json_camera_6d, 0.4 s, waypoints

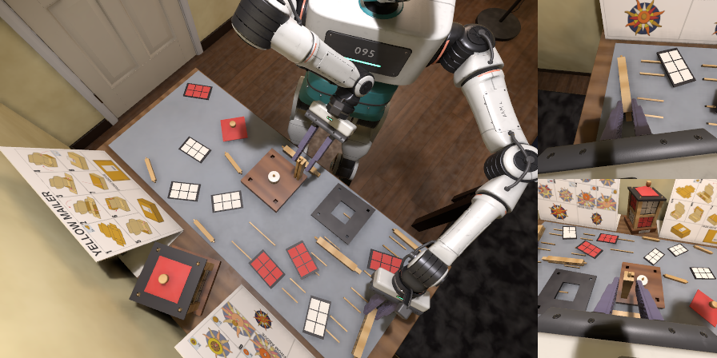R 99 -50 815, -46 74 49, -74 -63 24, 38. L 291 373 784, -20 69 69, -89 -42 17, 19. Base. Camera 894, -1 -34 -94
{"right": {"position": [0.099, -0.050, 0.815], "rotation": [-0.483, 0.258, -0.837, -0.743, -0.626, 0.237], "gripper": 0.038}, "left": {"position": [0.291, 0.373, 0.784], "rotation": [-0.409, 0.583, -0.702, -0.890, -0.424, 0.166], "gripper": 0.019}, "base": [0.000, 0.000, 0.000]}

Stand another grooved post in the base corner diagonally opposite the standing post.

{"right": {"position": [0.098, -0.076, 0.740], "rotation": [-0.379, 0.438, -0.815, -0.907, -0.350, 0.234], "gripper": 0.038}, "left": {"position": [0.258, 0.285, 0.743], "rotation": [-0.706, 0.473, -0.526, -0.618, -0.775, 0.132], "gripper": 0.010}, "base": [0.000, 0.000, 0.000]}
